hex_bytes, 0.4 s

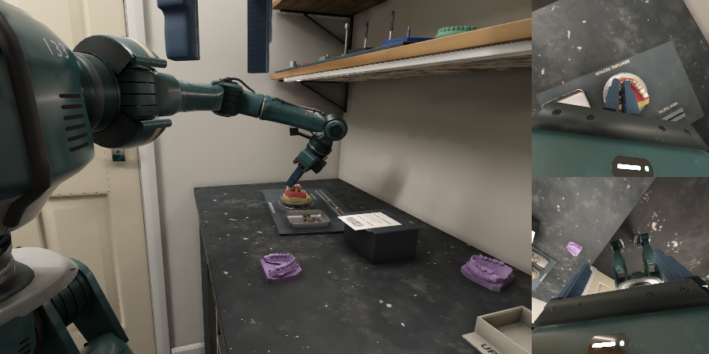R -31 -34 270, 0 100 0, -38 0 -92, 110. L 80 247 895, -51 82 27, 46 0 89, 7. Base. Camera 340, 0 25 97, 100 -1 0

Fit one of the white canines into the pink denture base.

8008008008008008000007D4802835800800800F56800800800
